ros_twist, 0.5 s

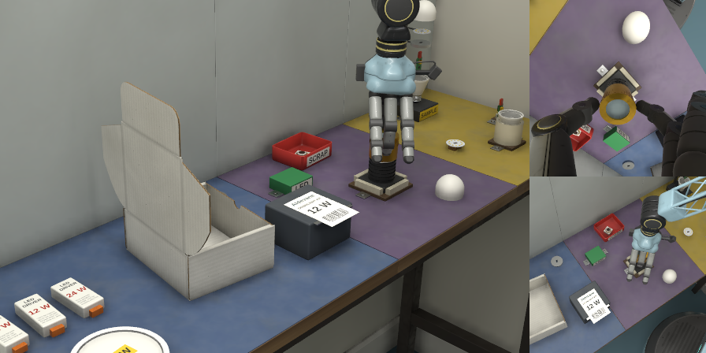R 529 -73 114, 0 0 -100, -35 94 0, 62, tips 0 -44 175, 30 122 160, 0 42 178, -30 123 159. Camera 198 1558 820, 31 -85 -44, -94 -34 1

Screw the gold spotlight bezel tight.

twist: {linear: {x: 0.001, y: -0.001, z: 0.001}, angular: {x: 0.00, y: 0.01, z: 1.95}}
gripper: {position: 0.062}
thumb: {thumb_x: 0.000, thumb_y: 0.000, thumb_z: 0.000}
index: {index_x: 0.000, index_y: 0.000, index_z: 0.000}
middle: {middle_x: 0.000, middle_y: 0.000, middle_z: 0.000}
ring: {ring_x: 0.000, ring_y: 0.000, ring_z: 0.000}
